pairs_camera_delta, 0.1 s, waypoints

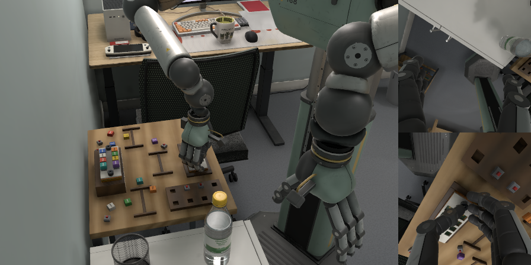R -4 84 1167, -1 80 61, -59 48 -65, 4, tips 0 -9 143, 23 13 147, 0 13 147, -23 13 147. L 196 152 688, -1 80 60, -65 -46 60, 126, tips 0 76 145, 23 -74 147, 0 -74 147, -23 -74 147. Camera 1629, 1 -80 -60

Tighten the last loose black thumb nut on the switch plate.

R: position x=+1 y=+2 z=+1 rotation rx=+0.2 ry=-9.1 rz=-7.4 grip=+19 thumb thumb_x=+0 thumb_y=-15 thumb_z=+3 index index_x=+0 index_y=+5 index_z=+0 middle middle_x=+0 middle_y=+5 middle_z=+0 ring ring_x=+0 ring_y=+6 ring_z=+0 | L: position x=-1 y=+0 z=+0 rotation rx=+0.0 ry=-0.2 rz=-0.1
